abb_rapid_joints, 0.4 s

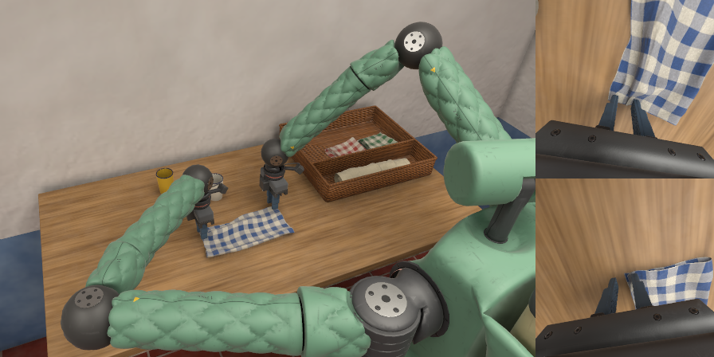R joints 127 -2 -142 101 -47 42 157, 712 104 21, 0 -1 -100, -100 6 0, 25. L joints 90 64 -96 113 87 -84 136, 699 367 19, 0 0 -100, -100 5 0, 24. Torso joints 539. Base. Camera -225 696 1019, 67 -40 -63, -49 -87 4
T_ROB_R: MoveAbsJ [126.7,-1.5,-141.8,100.7,-46.7,42.1,157.4], vmax, fine, tool0;
T_ROB_R: g_MoveTo 24.5;
T_ROB_L: MoveAbsJ [89.8,64.4,-95.8,113.4,87.2,-84.4,136.4], vmax, fine, tool0;
T_ROB_L: g_MoveTo 23.9;
Set_torso [538.5];
Set_base [0.0,0.0,0.0];

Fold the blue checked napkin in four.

T_ROB_R: MoveAbsJ [126.1,-1.2,-141.5,98.9,-46.3,43.4,156.0], vmax, fine, tool0;
T_ROB_L: MoveAbsJ [91.0,62.7,-96.6,110.5,88.1,-84.3,135.1], vmax, fine, tool0;
Set_torso [537.3];
Set_base [0.1,0.0,0.0];
